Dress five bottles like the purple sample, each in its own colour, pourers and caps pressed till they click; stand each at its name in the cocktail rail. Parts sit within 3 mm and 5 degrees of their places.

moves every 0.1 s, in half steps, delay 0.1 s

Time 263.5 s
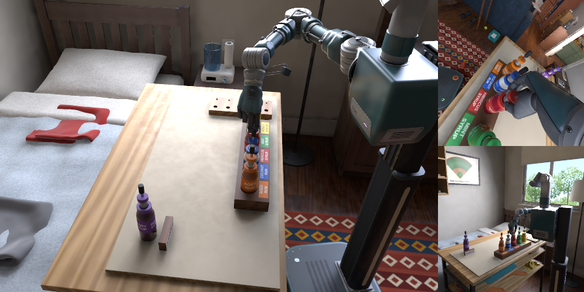C539 R535682509501600504487504401014t515533623i524562625m506563625r489542556l478542551e580628599

R503520504492500501500
R504518499
hold
R502504498t500516495i499492497m500491496
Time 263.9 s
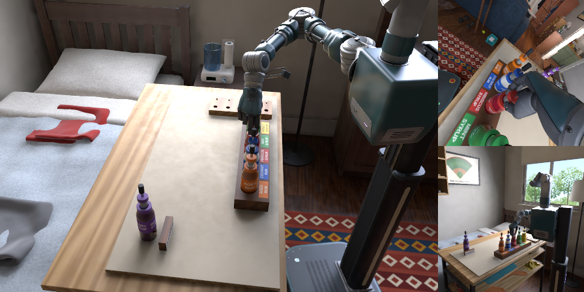C539 R535686510501600499487499401014t515533623i524562625m506563625r489542556l478542551e582629600

Rt500505499i500497499m500497499
Rt500499500i500501500m500501500
Ri500502500m500502500
Rt500499499i500502500m500502500
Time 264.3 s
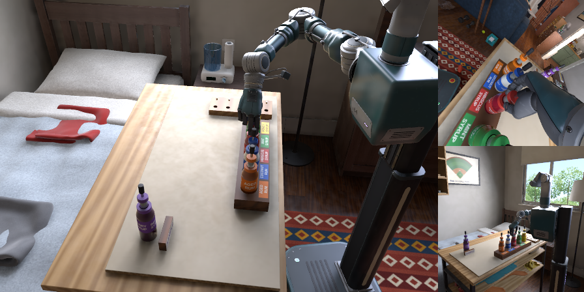C539 R535686510501600499487499401017t515531624i524563625m506564625r489542556l478542551e582629600

Rt500499500i500503500m500503500
R504502497t500494500i500506500m500506500r500499501l500499501
Rt500492500i500506500r501497503
Rt500492500r500498506l500499503
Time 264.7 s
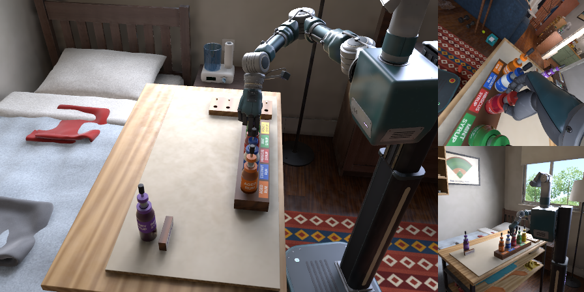C539 R536686510501600499487499401029t515525624i524569625m506569625r490541557l478541552e582629600

Rt500497500r500499505l501498506
R502500500t500497500i500503500m500503500
R502488498i500504500m500504500r500500502l500500503
R502474498r500500502l500500502
